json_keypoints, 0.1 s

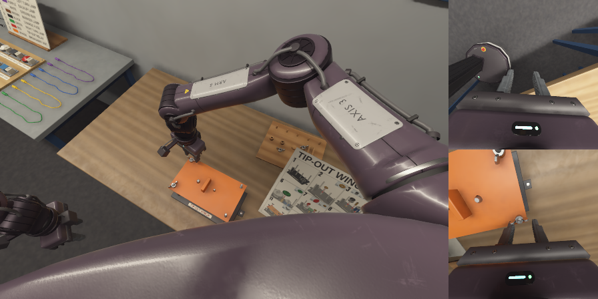R 479 46 973, 1 0 -100, 74 67 1, 38. L 287 418 961, 0 0 -100, 95 32 0, 41. Base. Head -10 60. Camera 122 -8 1614, 49 -9 -87, -17 -98 0
{"right": {"points": [477.9, 46.2, 1092.6, 457.5, 27.0, 972.4, 500.2, 65.7, 972.8]}, "left": {"points": [286.6, 418.3, 1080.6, 315.8, 427.6, 960.6, 257.6, 408.1, 960.6]}, "base": [0.0, 0.0, 0.000], "head": [-0.174, 1.047]}

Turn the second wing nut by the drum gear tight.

{"right": {"points": [459.4, 68.0, 1092.2, 439.3, 47.6, 972.2, 480.0, 88.6, 972.3]}, "left": {"points": [286.8, 418.2, 1080.5, 316.1, 427.5, 960.5, 257.9, 408.0, 960.6]}, "base": [0.0, -0.1, 0.000]}
